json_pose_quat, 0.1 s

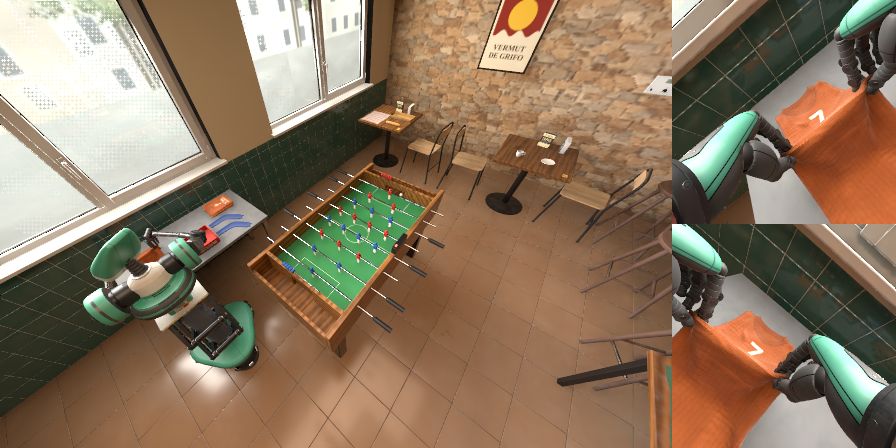R 630 -63 109, 0 11 -99, 98 17 2, 3, tips 16 35 125, 22 52 126, 6 53 125, -12 47 122, -28 49 109. L 624 101 103, -1 -11 -99, -99 16 0, 2, tips 16 -33 125, 22 -50 126, 8 -50 125, -13 -47 122, -27 -49 109. Base. Camera -1169 -233 1436, 46 -48 -74, -77 -64 -6
{"right": {"position": [0.630, -0.063, 0.109], "rotation": [0.034, -0.642, -0.765, -0.041], "gripper": 0.003, "thumb": [0.016, 0.035, 0.125], "index": [0.022, 0.052, 0.126], "middle": [0.006, 0.053, 0.125], "ring": [-0.012, 0.047, 0.122], "little": [-0.028, 0.049, 0.109]}, "left": {"position": [0.624, 0.101, 0.103], "rotation": [0.039, 0.647, -0.761, 0.036], "gripper": 0.002, "thumb": [0.016, -0.033, 0.125], "index": [0.022, -0.050, 0.126], "middle": [0.008, -0.050, 0.125], "ring": [-0.013, -0.047, 0.122], "little": [-0.027, -0.049, 0.109]}, "base": [0.000, 0.000, 0.000]}

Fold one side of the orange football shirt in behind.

{"right": {"position": [0.632, -0.063, 0.113], "gripper": 0.000, "thumb": [0.021, 0.079, 0.101], "index": [0.018, 0.028, 0.114], "middle": [0.005, 0.042, 0.120]}, "left": {"position": [0.624, 0.100, 0.108], "gripper": 0.000, "thumb": [0.020, -0.076, 0.102], "index": [0.019, -0.026, 0.113], "middle": [0.005, -0.040, 0.119]}}
